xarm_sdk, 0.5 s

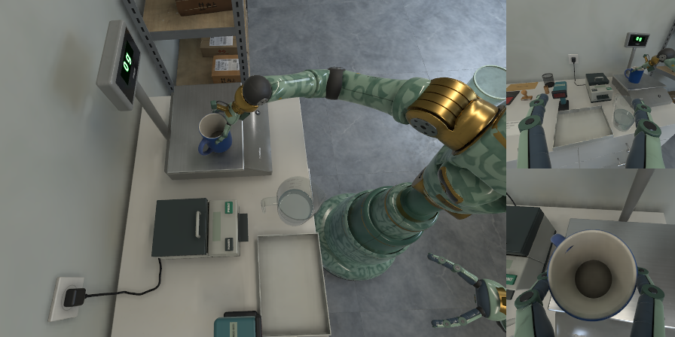R 319 -564 1057, 55 -40 -73, -59 -81 0, 72, tips 0 -40 97, 0 42 97. L 335 -4 1207, 53 -83 -18, -85 -53 -2, 83, tips 0 50 96, 0 -49 97. Camera 508 -217 1693, -25 -28 -93, -68 73 -4
right.set_servo_cartesian([318.8, -563.9, 1057.2, 179.8, -43.1, -35.8])
right.set_gripper_position(732)
right.move_thumb(0.0, -40.2, 96.9)
right.move_index(0.0, 42.4, 97.3)
left.set_servo_cartesian([335.5, -4.5, 1207.5, -172.6, -79.8, -65.1])
left.set_gripper_position(850)
left.move_thumb(0.0, 49.7, 96.4)
left.move_index(0.0, -49.4, 96.7)

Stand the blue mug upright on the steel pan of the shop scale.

right.set_servo_cartesian([319.3, -563.4, 1046.6, 179.8, -43.1, -35.9])
right.set_gripper_position(579)
right.move_thumb(0.0, -5.4, 92.2)
right.move_index(0.0, -9.1, 84.6)
left.set_servo_cartesian([335.4, -4.6, 1207.5, -172.5, -79.9, -65.3])
